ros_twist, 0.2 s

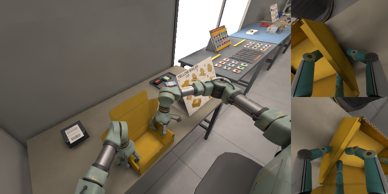R 530 -63 56, -3 22 -97, 1 97 22, 41, tips 0 -33 144, 21 13 142, -24 15 143. L 532 162 33, -5 -5 -100, -1 100 -5, 45, tips 0 31 147, 27 -15 147, -26 -15 147. Base. Camera 215 281 703, 60 -49 -64, -67 -74 -6

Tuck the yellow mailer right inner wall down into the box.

right_twist: {linear: {x: 0.004, y: -0.009, z: -0.008}, angular: {x: -0.12, y: 0.03, z: 0.00}}
right_gripper: {position: 0.000}
right_thumb: {thumb_x: 0.000, thumb_y: 0.049, thumb_z: -0.019}
right_index: {index_x: -0.036, index_y: -0.022, index_z: -0.019}
right_middle: {middle_x: 0.040, middle_y: -0.022, middle_z: -0.021}
left_twist: {linear: {x: 0.000, y: 0.000, z: 0.000}, angular: {x: 0.00, y: 0.00, z: 0.00}}
left_gripper: {position: 0.045}
left_thumb: {thumb_x: 0.000, thumb_y: 0.000, thumb_z: 0.000}
left_index: {index_x: 0.000, index_y: 0.000, index_z: 0.000}
left_middle: {middle_x: 0.000, middle_y: 0.000, middle_z: 0.000}
cmd_vel: {linear: {x: 0.000, y: 0.000}, angular: {z: 0.00}}
